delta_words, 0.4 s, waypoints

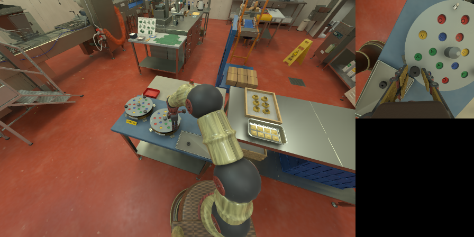R -30 813 555, 0 100 0, -26 -1 96, 40. Camera 1764, 0 79 61, 100 0 0

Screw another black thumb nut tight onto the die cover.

R up 1 ccw 52
